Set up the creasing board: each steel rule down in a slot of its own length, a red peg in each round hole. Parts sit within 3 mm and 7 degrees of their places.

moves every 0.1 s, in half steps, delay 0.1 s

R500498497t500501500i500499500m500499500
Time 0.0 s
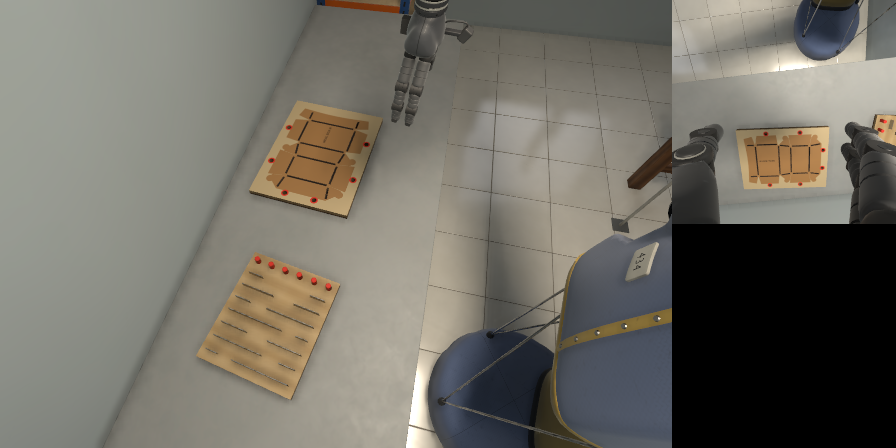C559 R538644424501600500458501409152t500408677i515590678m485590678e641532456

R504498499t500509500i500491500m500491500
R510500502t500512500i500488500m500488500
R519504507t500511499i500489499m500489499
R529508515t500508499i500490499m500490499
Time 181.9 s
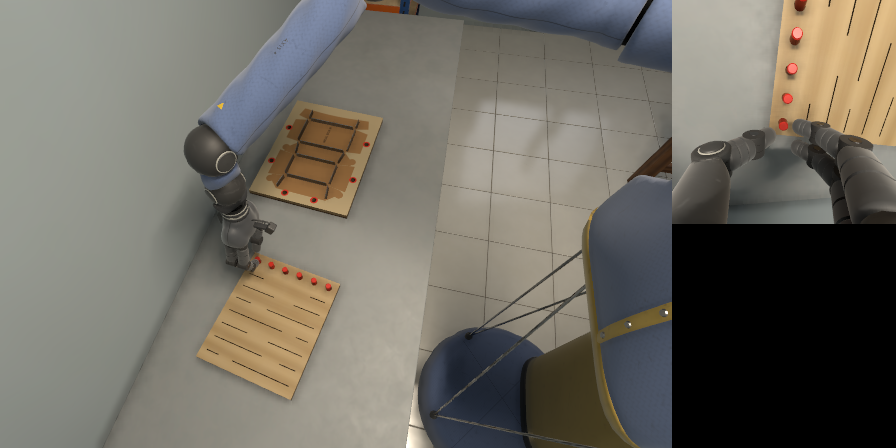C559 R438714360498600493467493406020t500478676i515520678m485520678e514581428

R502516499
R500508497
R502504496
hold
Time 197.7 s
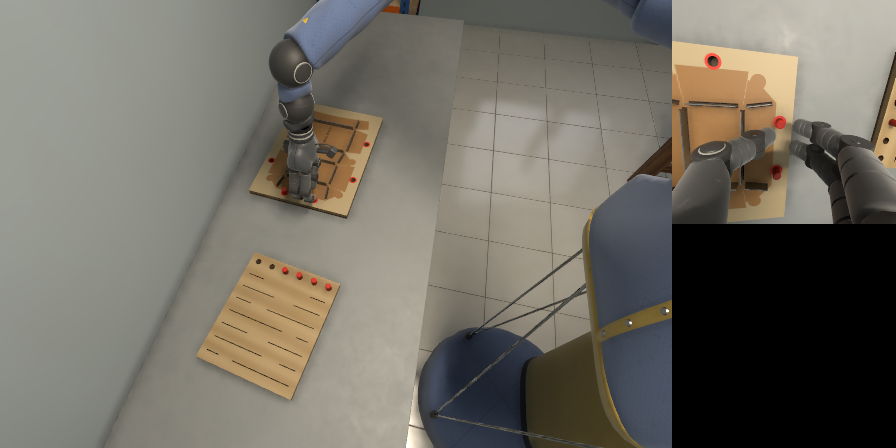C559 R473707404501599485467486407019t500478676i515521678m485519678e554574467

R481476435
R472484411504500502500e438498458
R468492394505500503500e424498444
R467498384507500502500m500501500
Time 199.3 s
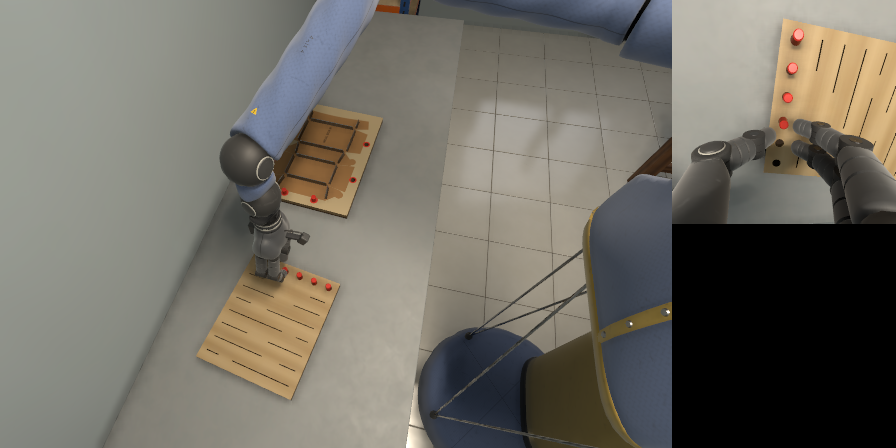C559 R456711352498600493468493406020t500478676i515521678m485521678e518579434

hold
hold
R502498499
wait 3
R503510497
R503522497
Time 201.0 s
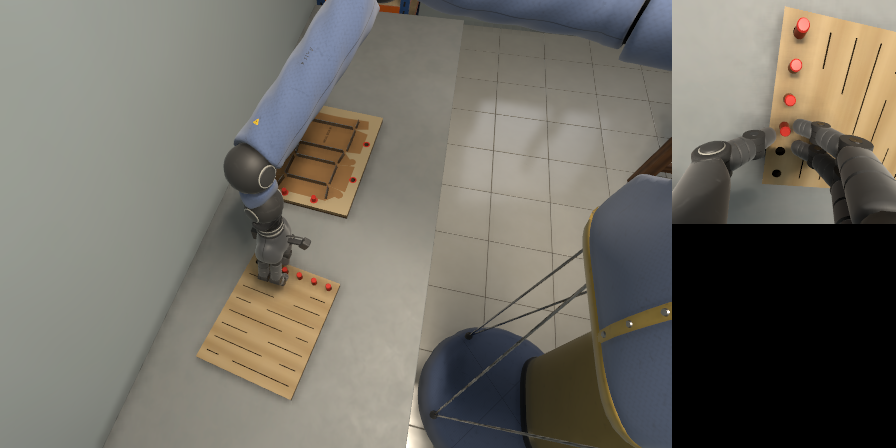C559 R456717352498600494468493406020t500478676i515521678m485521678e518583433

Ri500495500m500496500
Rt500504500i500495500m500496500
Rt500504500i500495500m500496500
Rt500504500i500495500m500496500
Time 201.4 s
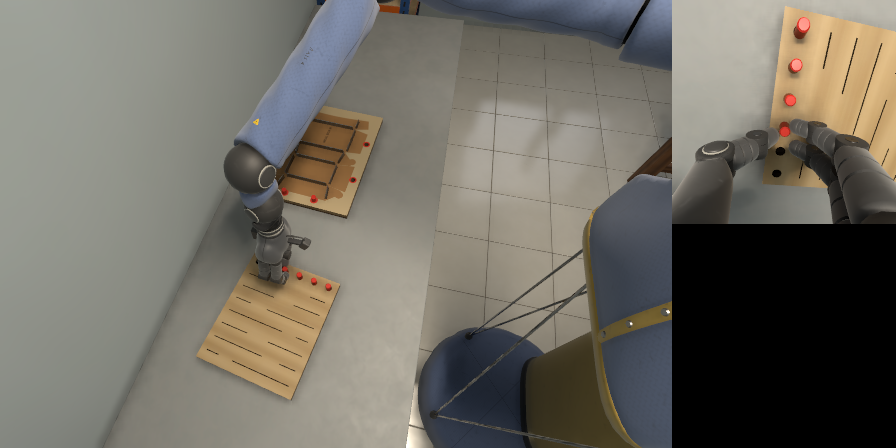C559 R456717352498600493468493406010t500483676i515515678m485516678e518583433

Rt500504500i500495500m500496500
Rt500499500i500500499m500496500
Ri500500499m500496500
Rm500496500
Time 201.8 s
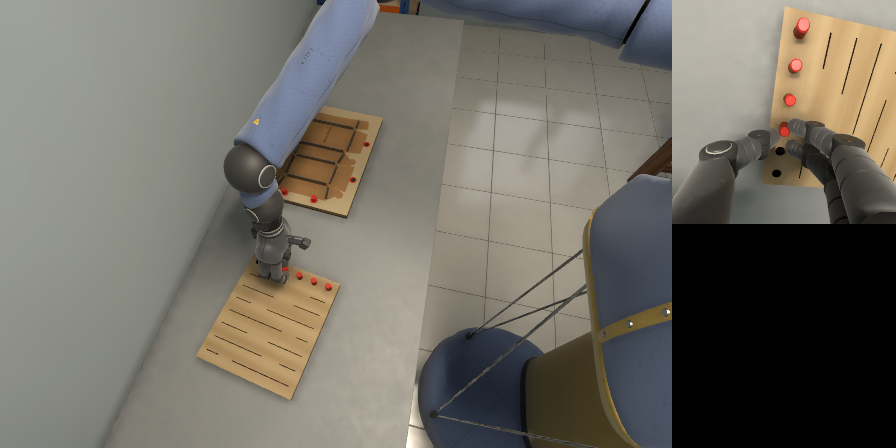C559 R456717352498600493468493406008t500483677i515515678m485512678e518583433

Rm500496500
Rt500501500m500501500
Rt500506498i500496499m500498499
Rt500511496i500492497m500494497
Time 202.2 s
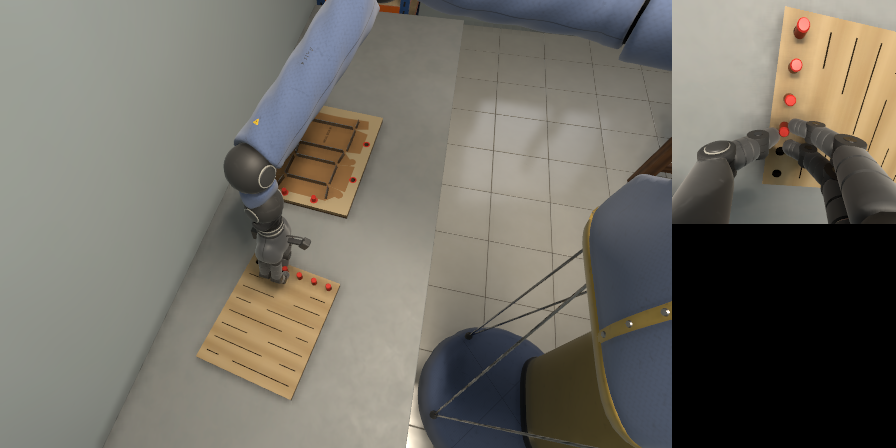C559 R456717352498600494468493406006t500484676i515515678m485510678e518583433

Rt500513495i500489496m500491496
hold
Ri500487495
Ri500486495m500497499
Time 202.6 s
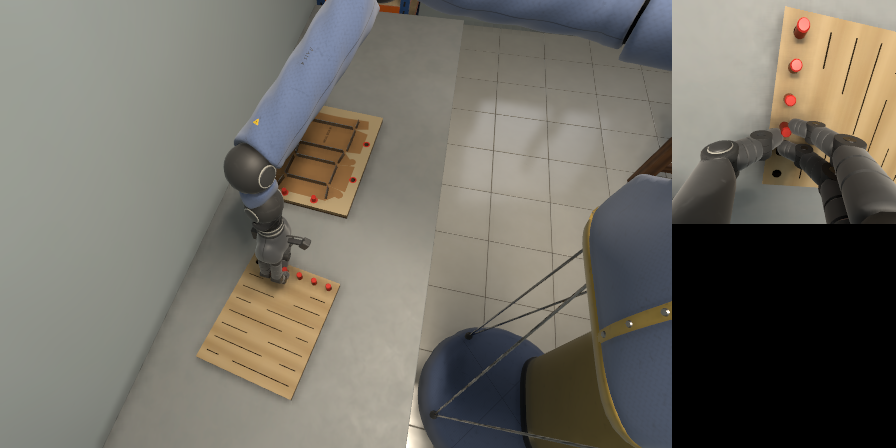C559 R456717352498600493468493406000t500488675i515515678m485502674e518583433

hold
R502496499
R502490499
R500482497
R500476497
R503470500
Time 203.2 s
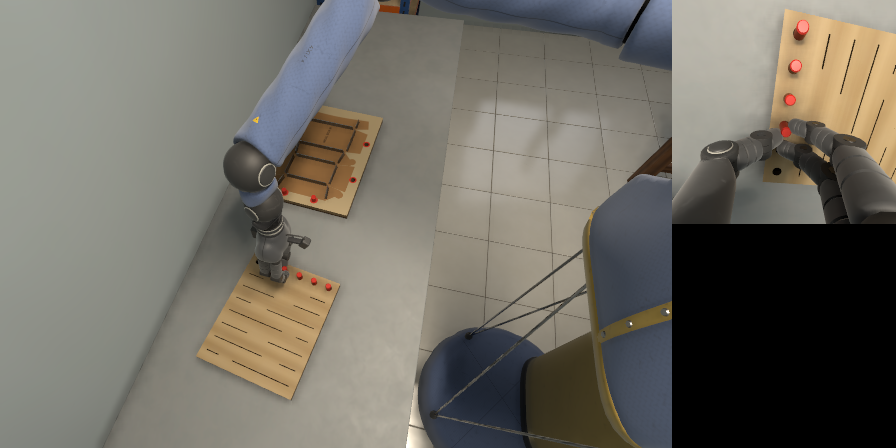C559 R456715352498600493468493406000t500488675i515515678m485502674e518582433

R508466509
R514466520e517478523
R524472535e527480535
R534478553499500498500e536484546
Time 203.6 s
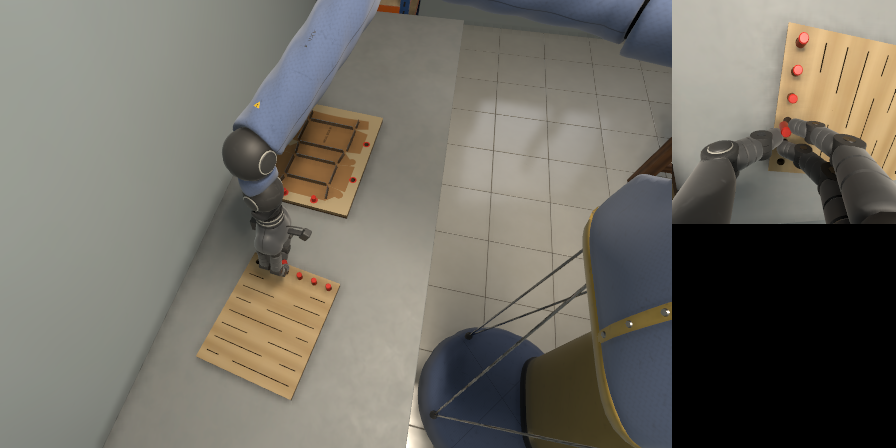C559 R458708355497600493468493406000t500488675i515515678m485502674e522577439

R547484578e556486563
R557488596
R559492602499500498500
R562500602499500496500
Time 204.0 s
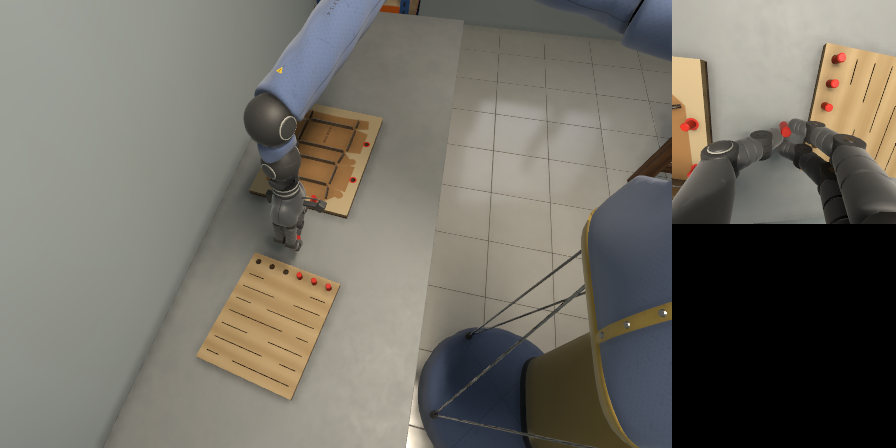C559 R469705374498600493468492406000t500488675i515515678m485502674e538574455

R561498600e584492565
R561498600500500497500i500485494e586490561
R560498599e590494557
R560502599499500498500e589498553
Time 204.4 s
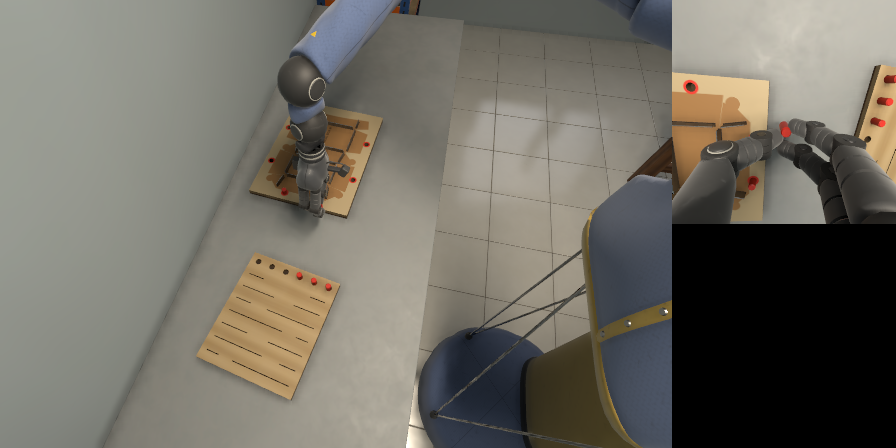C559 R483706397499600492467492406000t500488675i515515678m485502674e558572469

R556504594499500498500e586498546
R552508584500500497500e575504536
R540504569500500497500
R531508550
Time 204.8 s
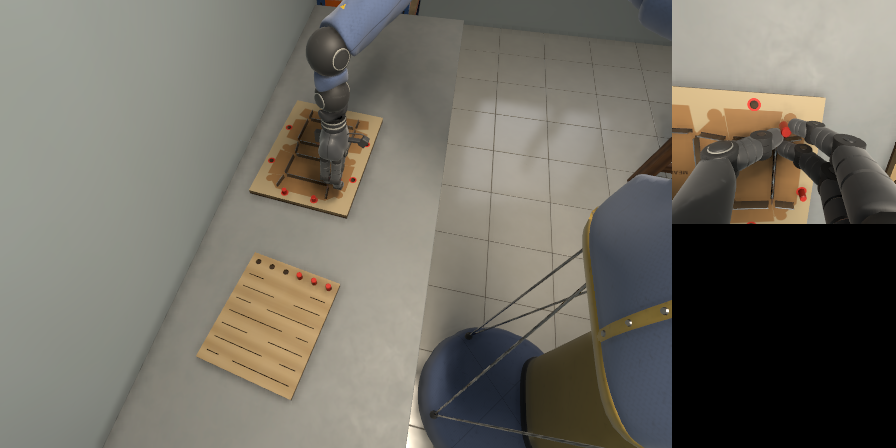C559 R495707417501600491467491406000t500488675i515515678m485502674e575572478

R520506533
R514504520
R508500509
hold
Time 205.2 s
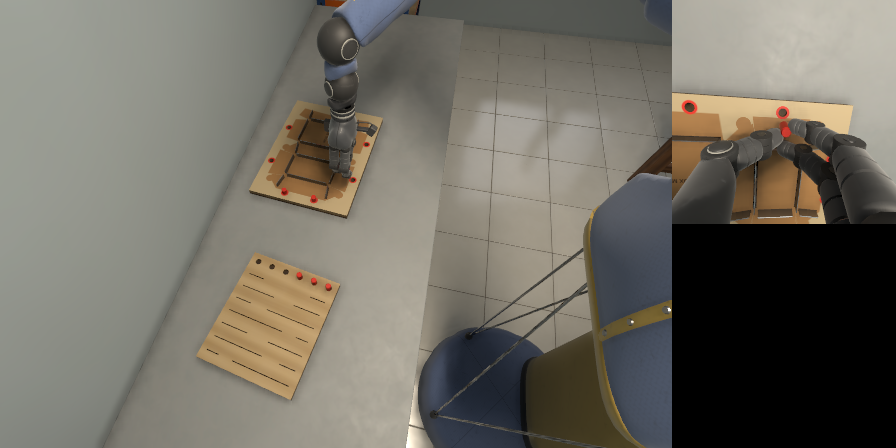C559 R499709424501600491467492406000t500488675i515515678m485502674e580572480

hold
hold
hold
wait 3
R511502491498500504500
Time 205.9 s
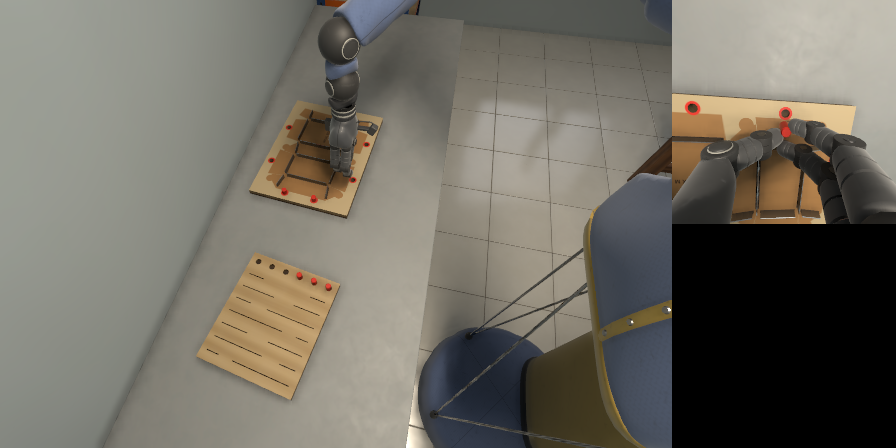C559 R499709425501600491467492406000t500488675i515515678m485502674e580572480

R520508486498500507500t500508497i500484493
R521512490
R512512493498500501500
R505512493498500501500
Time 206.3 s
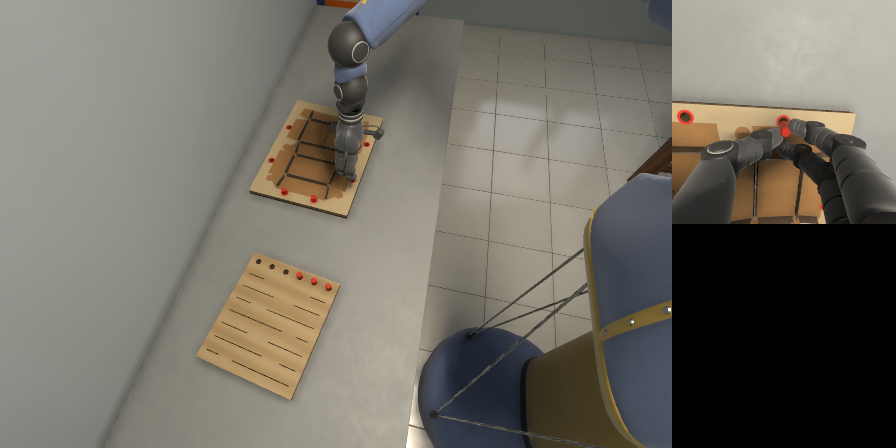C559 R502712423498599489468490406000t500487676i515514678m485501674e584574481

R502510496
R502506499
R502504499
R502506499
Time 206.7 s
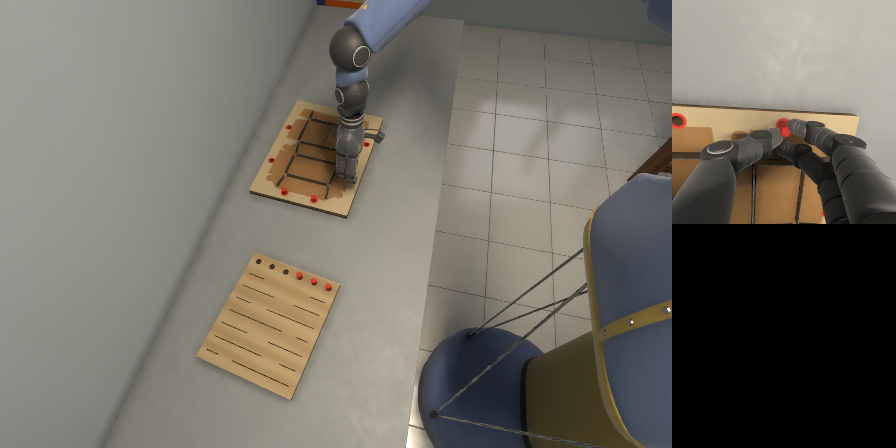C559 R503714423498599489468489406000t500487676i515514678m485501674e584576481

R502508496
R502506496e493500498
R500500497
hold
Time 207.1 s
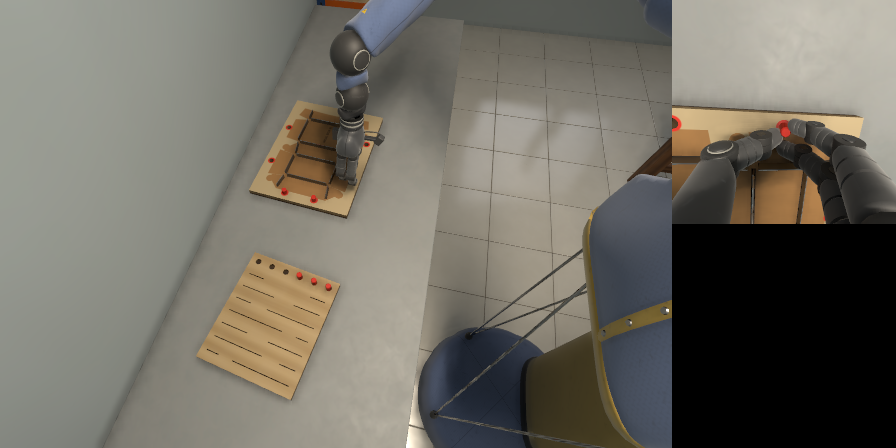C559 R502716422498599489468489406000t500487676i515514678m485501674e583576481

hold
Rt500507497i500488495
R502494499t500502499i500496499m500499500
R502492499t500499500i500501500m500501500
R500492497t500498500i500502500m500503500
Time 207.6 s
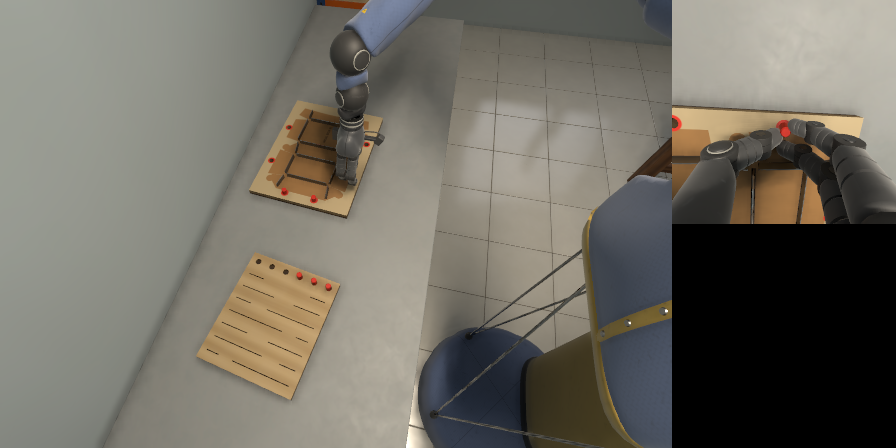C559 R502716423498599489468489406000t500486676i515515678m485501674e583575481

R502488496t500497500i500503500m500504500
R503484497t500496500i500504500m500505501
R502476499t500493500i500506499m500513502
R500470497t500495501i500503500m500513503
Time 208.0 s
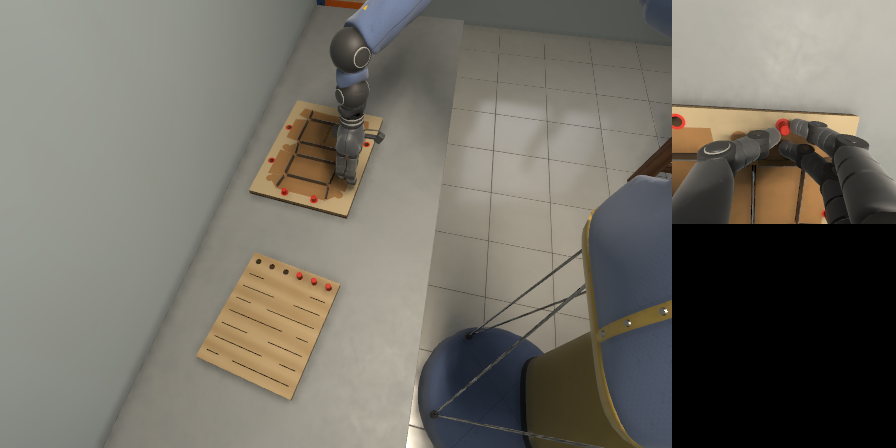C559 R503713423498599489468489406007t500482676i515519678m485506675e584574481

R497466487i500501500m500511503
R492466475t500499500m500507501
R482470460m500504501
R473476439e448492481
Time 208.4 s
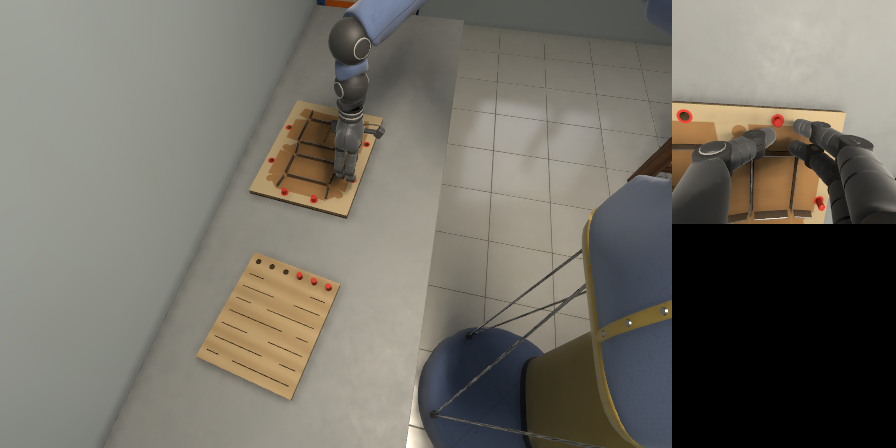C559 R501706419498599489468489406019t500478677i515521678m485519678e581572481

R463484416503500500500e425498469
R453490398e404502458
R451494392
R451496392502500499500
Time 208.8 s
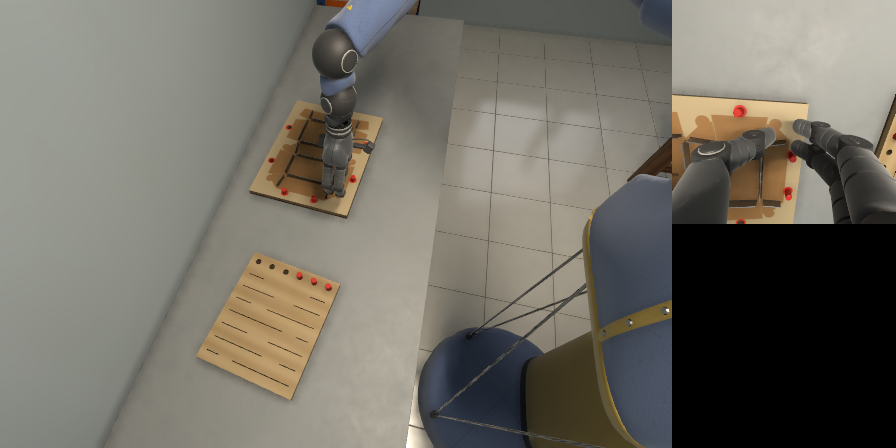C559 R491704400498600491468490406020t500478676i515521678m485520678e562572472

R451496392503500500500e402508439
R450498391e406508435
R450502391e408512431
R452506394501500502500e411514426
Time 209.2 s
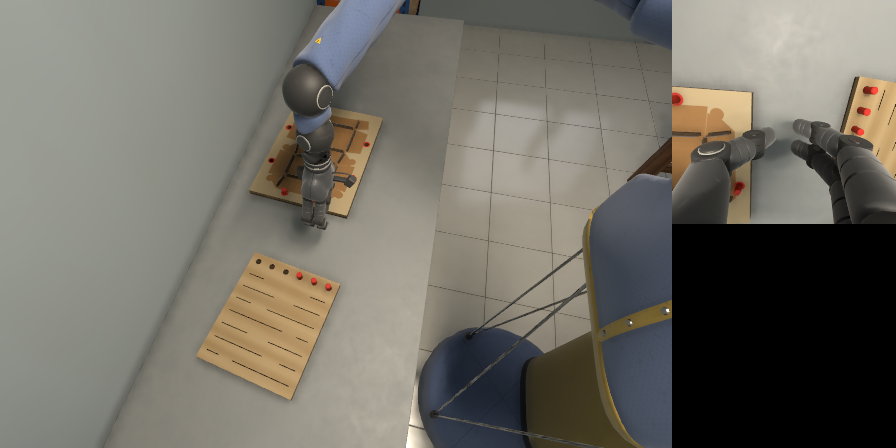C559 R480704376498600492467492406020t500478676i515521678m485520678e539573456

R455510400
R457512408501500502500
R468520425
R475518443
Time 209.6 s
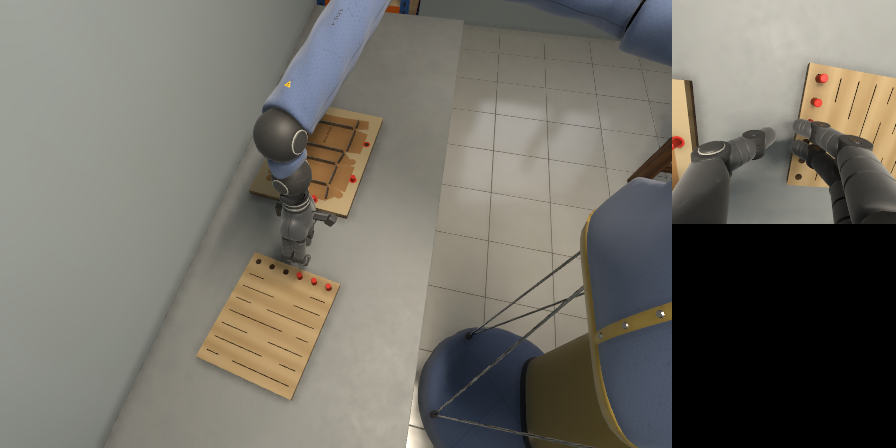C559 R469707355498600493468493406020t500478676i515521678m485520678e523578441

R483516462
R491510476e483510477
R495504488
hold
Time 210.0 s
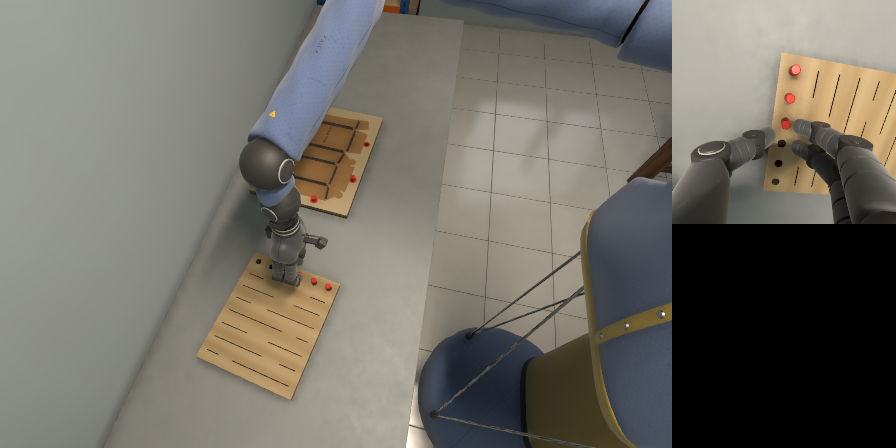C559 R465711348498600493468493406020t500478676i515521678m485520678e519579435

hold
hold
hold
hold
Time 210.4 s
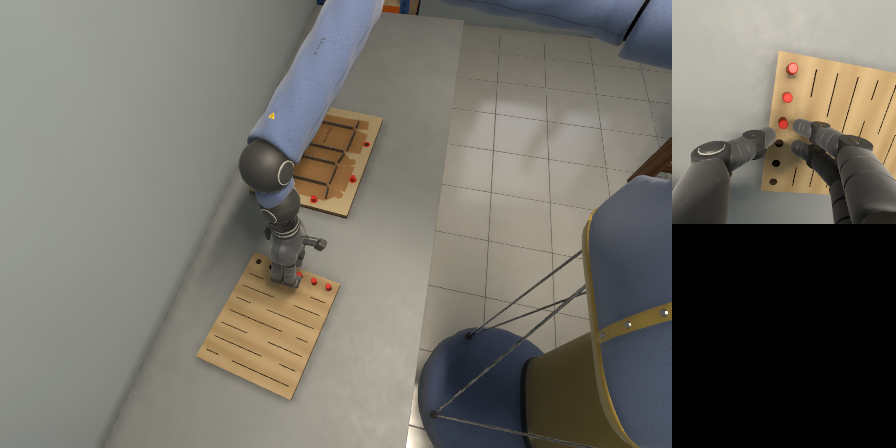C559 R465711348498600493468493406020t500478676i515521678m485520678e519580435

hold
R504498499
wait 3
R500508497
R500520497
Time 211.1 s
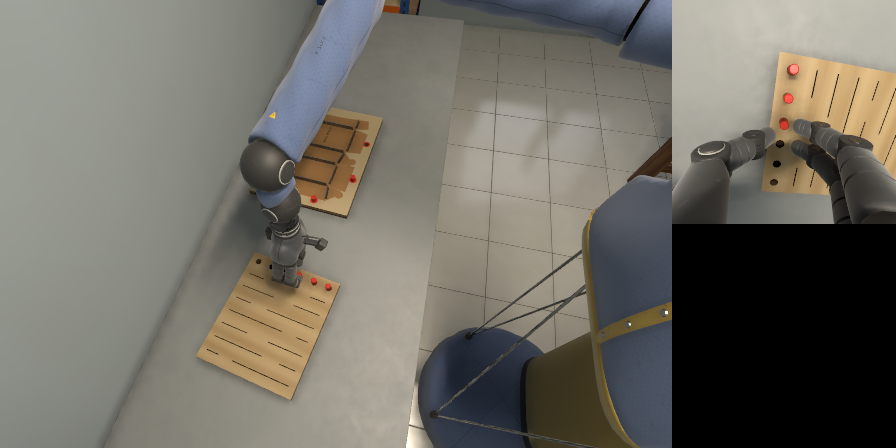C559 R466711348498600493468493406020t500478676i515521678m485520678e520580435

R502522499
R502514499
R500508497
R502504496
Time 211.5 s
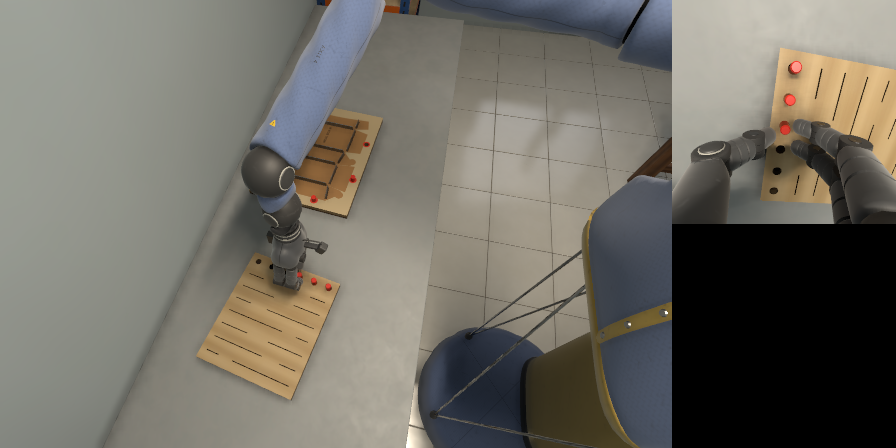C559 R466716348498600493468493406020t500478676i515521678m485520678e519583435

R503502497
hold
hold
hold
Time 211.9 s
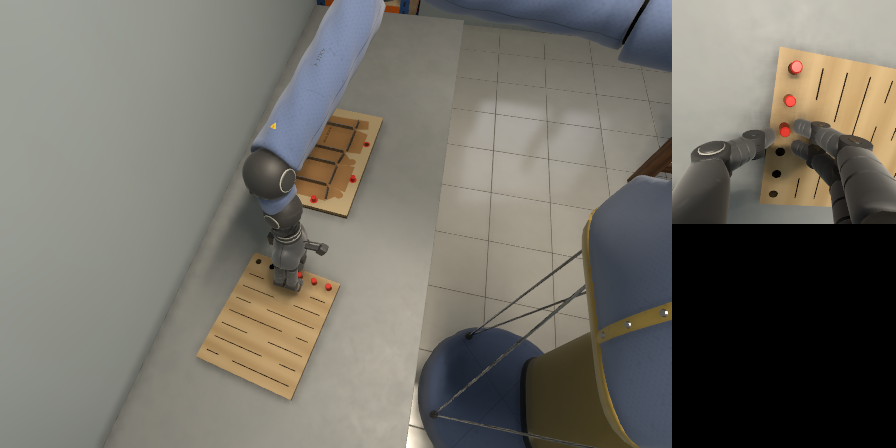C559 R466717348498600493468493406020t500478676i515521678m485520678e519584435

Rt500504500i500495500m500495500
hold
Rt500504500i500495500m500495500
Rt500504500i500494500m500495500
Rt500504500i500495500m500495500
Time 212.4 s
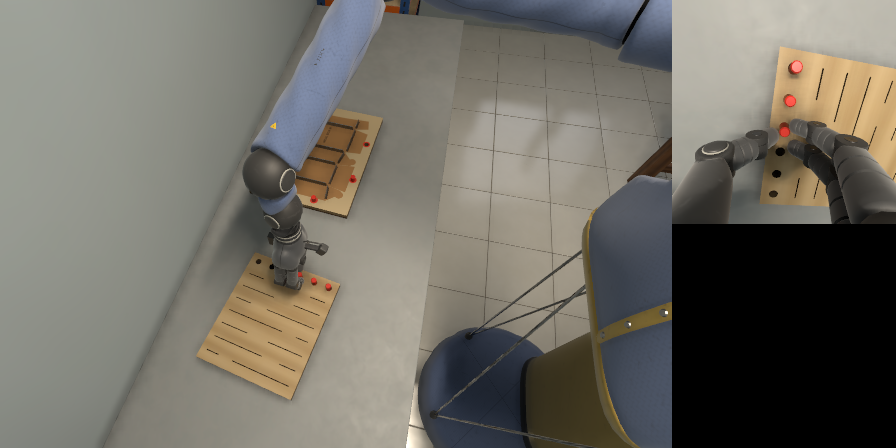C559 R466717348498600493468493406009t500483676i515515678m485515678e519584435

Rt500504500i500494500m500495500
Rt500499500i500500499m500494500
Rt500502499i500496498m500498499
Rt500507497i500492497m500496498
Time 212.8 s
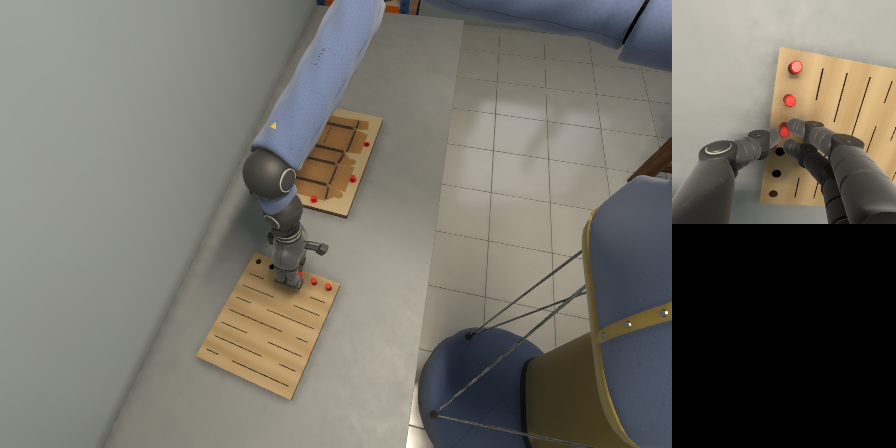C559 R466717348498600493468493406005t500483677i515514678m485509678e519584435

Rt500513495i500489496m500494496
Rt500514494i500488495m500493496
Rt500512495i500487495
Ri500486494m500497499
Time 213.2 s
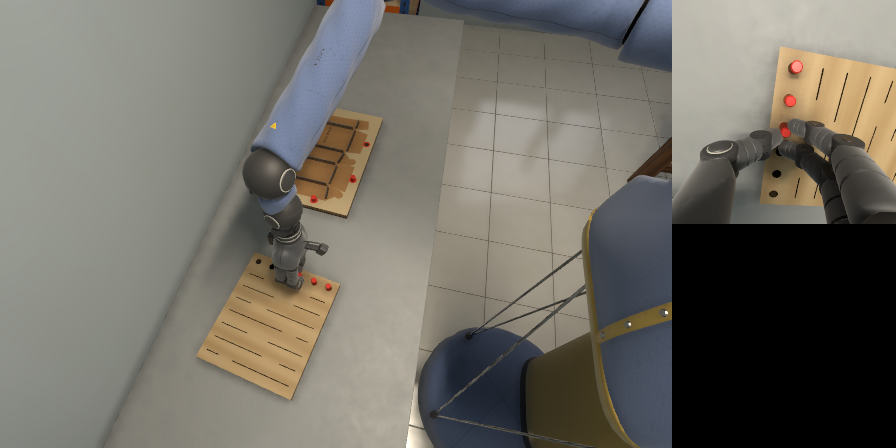C559 R466717348498600493468493406000t500487675i515514679m485503674e519584435

Rt500510496
R500492497i500485494
R500486497
R502480499
R502472499
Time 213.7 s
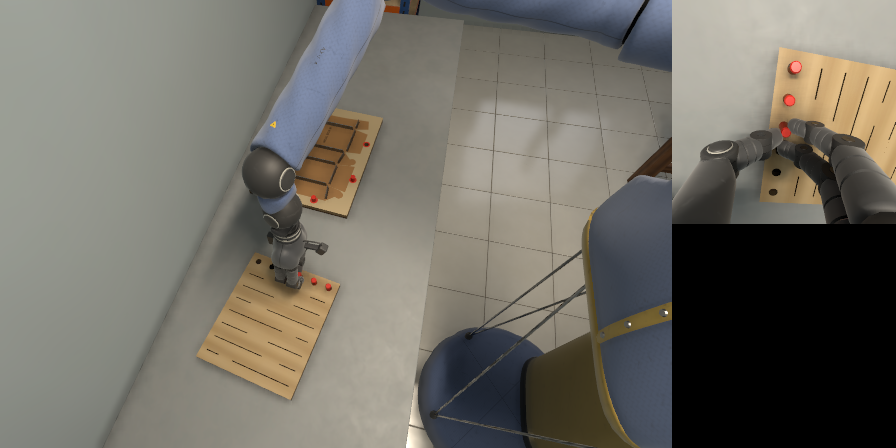C559 R466715348498600493468493406000t500487676i515514679m485502674e520582435

R500466506
R497466515502500499500e505476509
R493470532502502499500e513474518
R486474551500506500500
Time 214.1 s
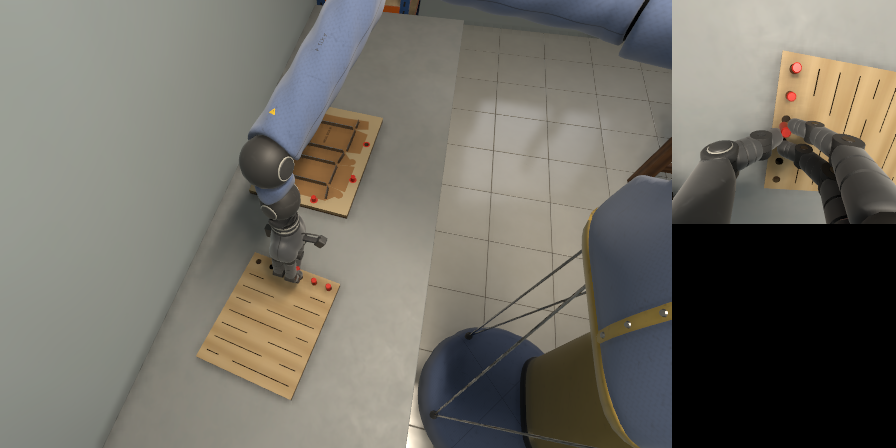C559 R465709350498600493468493406000t500487675i515514679m485502674e521577438

R479480578499508498500
R473486601497510497500
R467492616499512498500e544490546
R468496621499514498500e539492540
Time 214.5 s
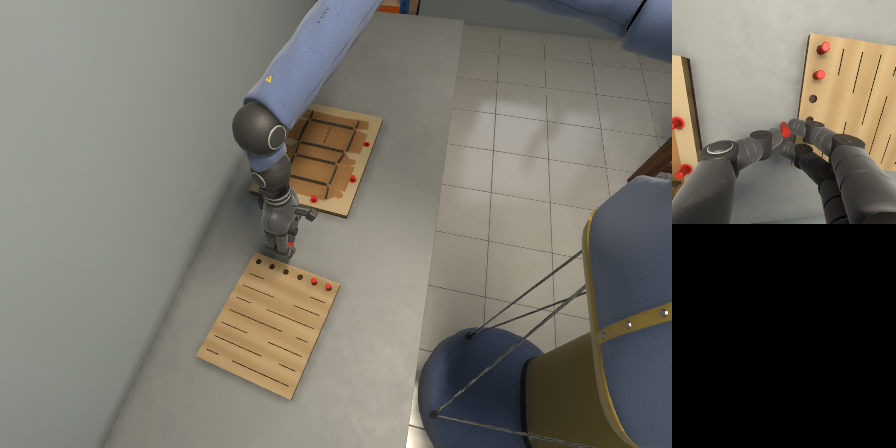C559 R460705370499600492461492408000t500487675i515514679m485502674e530574448

R467496619499514498500e534496534
R469496618500512500500e530498530
R469496618500512500500e526502525
R468496621500512500500e522502520
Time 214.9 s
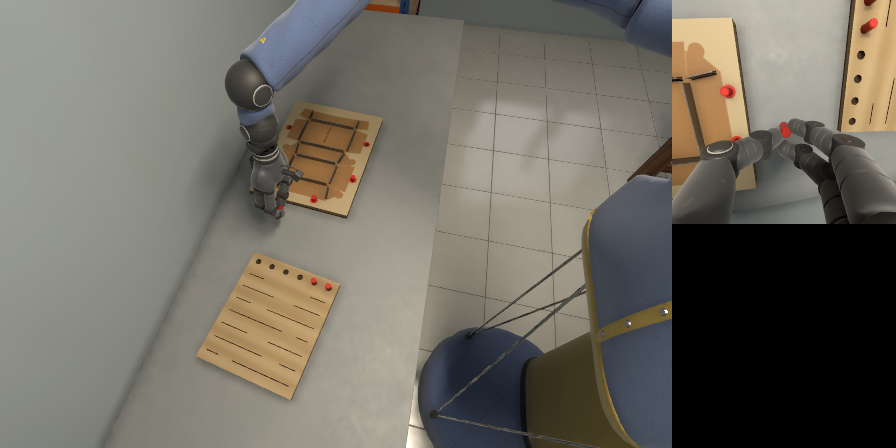C559 R452705397499600491452492413000t500487675i515514679m485502674e538573455

R468498621500512500500e517504514
R468500621500512500500e509504508
R470502614502512499500
R471502605502512499500
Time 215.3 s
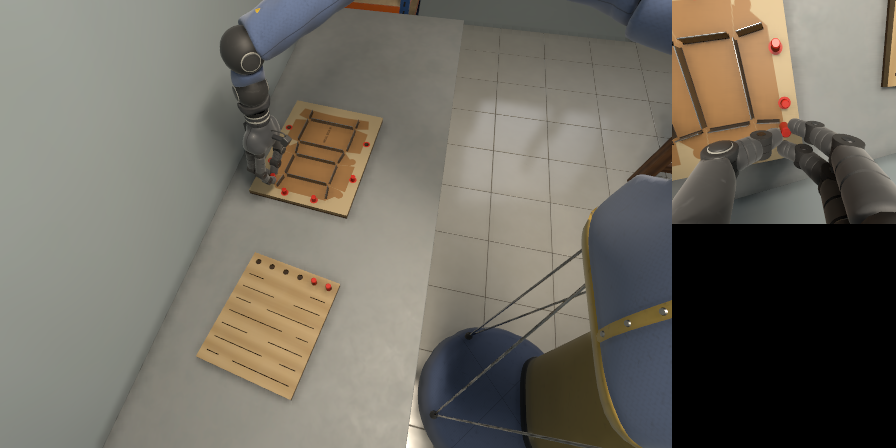C559 R445706425499599490444491418000t500487675i515514679m485502674e541573458

R475506589500510500500
R481508571500508500500
R486506548
R492504531501502502500
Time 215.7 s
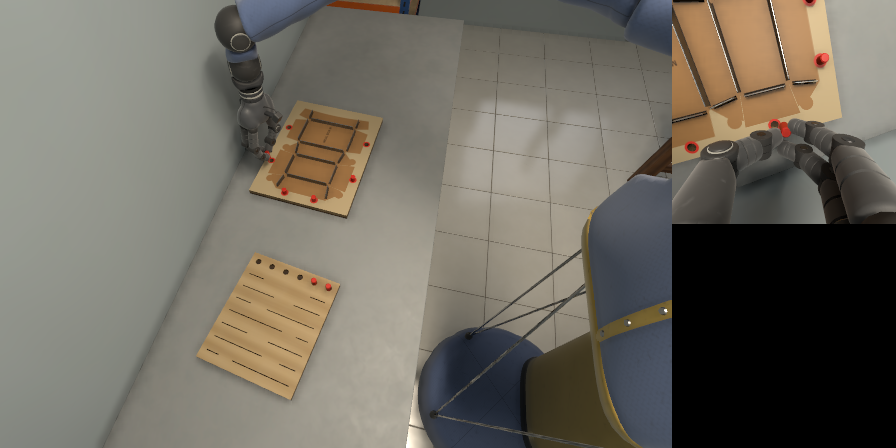C559 R440708444500599489438491422000t500487675i515514679m485502674e540576456

R497500515501502502500
hold
hold
R503498497
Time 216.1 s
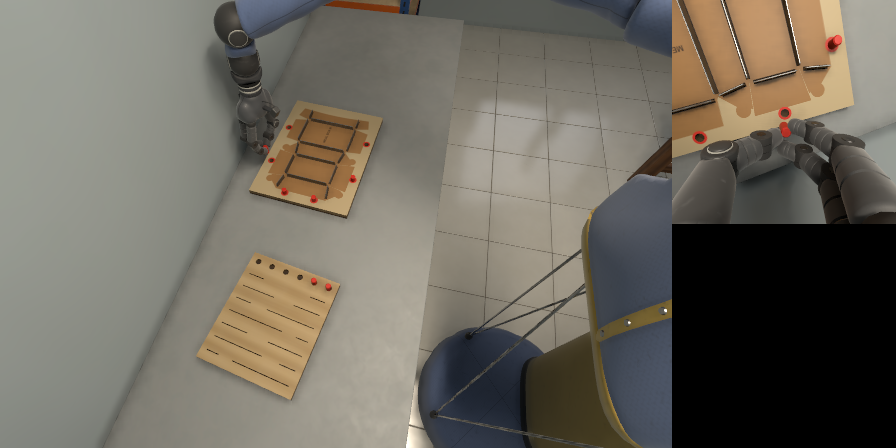C559 R439709448499599489438491422000t500487675i515514679m485502674e540576456

hold
R506500492501500502500
R514506486
R517512483500500503500
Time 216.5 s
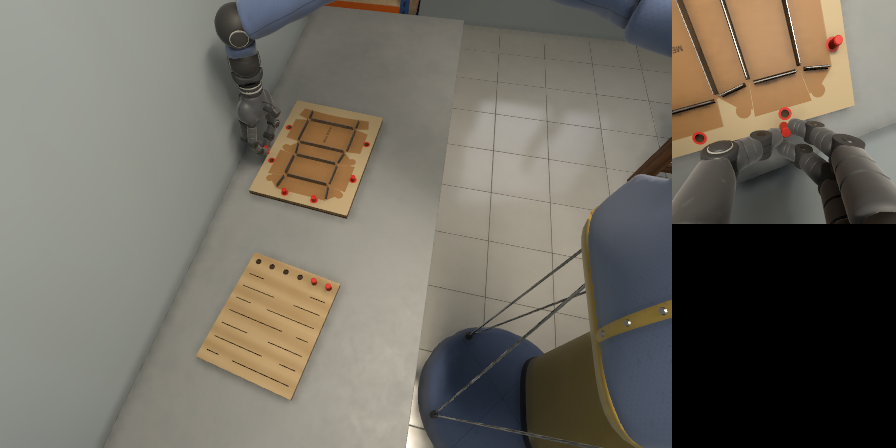C559 R440710447499599490438491422000t500487675i515514679m485502674e541577458

R511514485
R505512490
R502510493
R502508496e489504491
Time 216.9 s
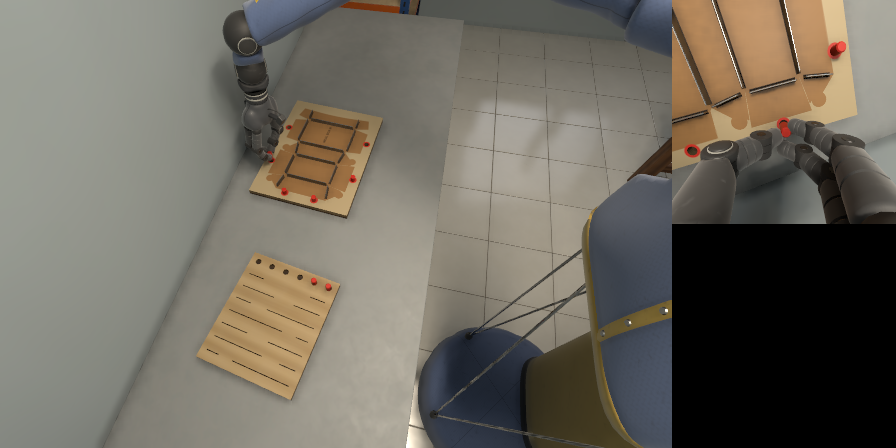C559 R442713445498599489438490422000t500487675i515514679m485502674e542579458

R503506497e491508492
R502504499e494512492
R502506499t500509497i500484494
R502506496
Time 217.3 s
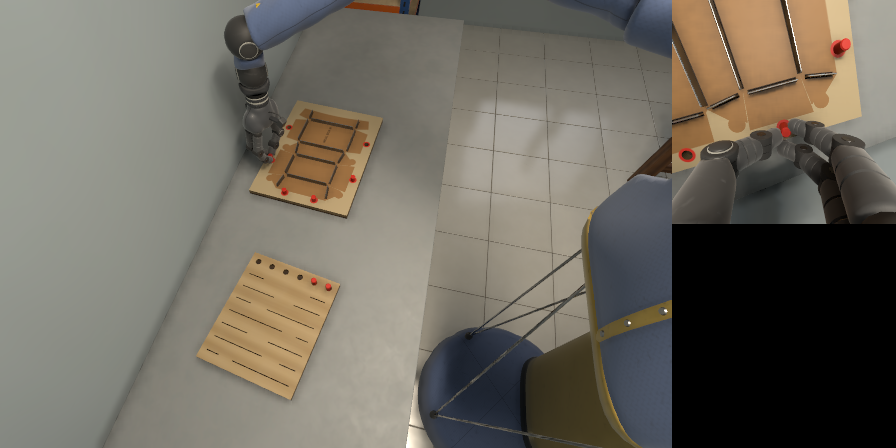C559 R442715445498599489438490422000t500487676i515514679m485502674e542580458

hold
hold
R502498499
hold
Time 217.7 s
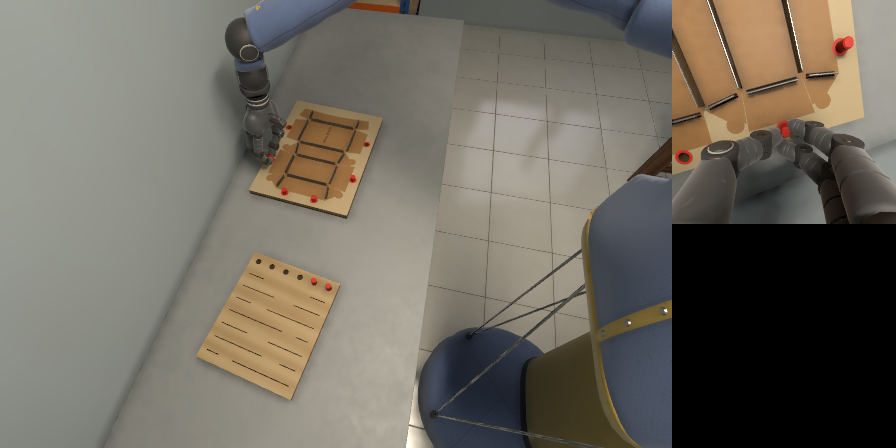C559 R442716445498599489438490422000t500487676i515514679m485502674e542580458

hold
hold
Rt500505498i500492497
R503496497t500499500i500499500m500499500
R503494497t500498500i500501500m500502500
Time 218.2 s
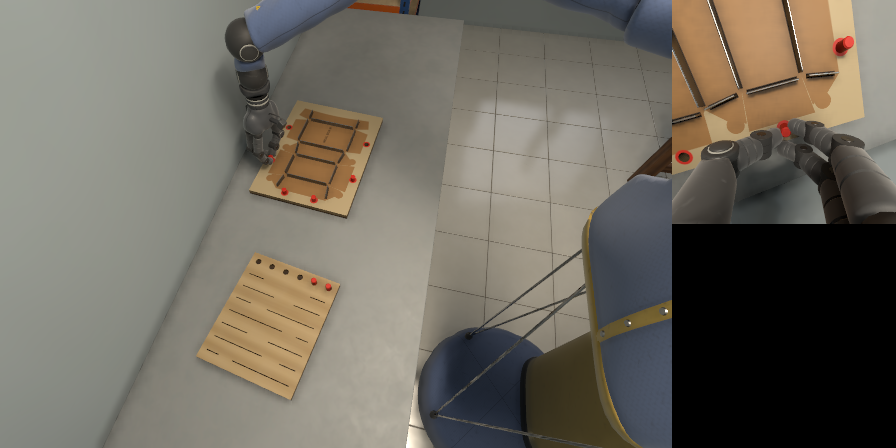C559 R442716445498599489438490422000t500487676i515515679m485502674e542580458

R502492499t500497500i500502500m500503500
R500488497t500497500i500503499m500505500
R502482496t500493500i500507499m500512502
R503474497i500505499m500513503
